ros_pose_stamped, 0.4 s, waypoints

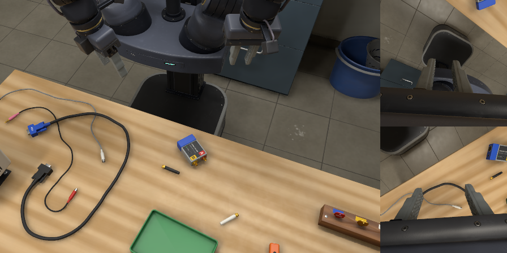R 447 22 998, -6 23 -97, 46 87 18, 68. L 364 319 1039, -10 -14 -99, 42 -90 8, 26. Camera 960 388 1605, -54 -17 -82, -32 95 1
right_pose: {position: {x: 0.4469, y: 0.0218, z: 0.9985}, orientation: {x: -0.231, y: -0.966, z: -0.107, w: 0.054}}
right_gripper: {position: 0.0677}
left_pose: {position: {x: 0.3643, y: 0.3186, z: 1.0391}, orientation: {x: 0.973, y: 0.214, z: -0.065, w: 0.056}}
left_gripper: {position: 0.0264}

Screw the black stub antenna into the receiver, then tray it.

right_pose: {position: {x: 0.4509, y: 0.0634, z: 0.9703}, orientation: {x: -0.400, y: -0.892, z: -0.191, w: 0.090}}
left_pose: {position: {x: 0.4347, y: 0.2911, z: 0.9883}, orientation: {x: 0.917, y: 0.370, z: -0.109, w: 0.100}}
